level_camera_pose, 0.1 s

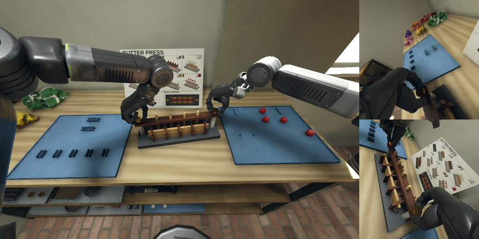R 144 374 413, 0 100 0, -75 0 66, 21, tips 16 29 125, 24 65 125, 6 64 126, -10 40 66, -22 39 59. L -170 373 365, 0 100 0, 99 0 16, 23, tips 15 -27 124, 24 -65 125, 7 -64 126, -10 -40 66, -21 -39 59. Base. Head 6 37. Camera 495, -1 72 70, 100 2 0
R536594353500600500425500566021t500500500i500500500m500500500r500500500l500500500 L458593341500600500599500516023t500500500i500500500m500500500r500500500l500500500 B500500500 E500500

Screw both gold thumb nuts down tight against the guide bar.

R536593353500600500451500587004t500514496i499495499m500495498r500500497l501500497 L457593341500600500598500481006t501490498i500503499m500505497r500500498l500500499
